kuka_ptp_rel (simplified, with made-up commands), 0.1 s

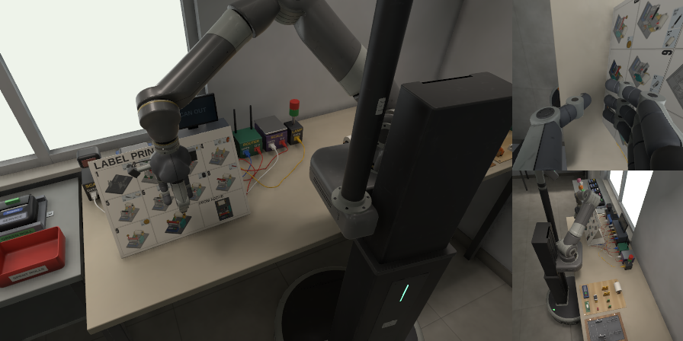R joints -43 43 53 100 -59 69 82, 144 547 191, 0 -1 -100, 98 18 0, 22, tips 0 -24 176, 30 21 179, 0 22 178, -30 22 178. Torso joints 797. Base. Camera -541 495 816, 76 -18 -63, -25 -97 -2

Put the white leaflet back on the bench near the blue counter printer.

PTP_REL {A1 -1.02, A2 1.78, A3 -1.60, A4 0.41, A5 -1.00, A6 -2.42, A7 1.94}
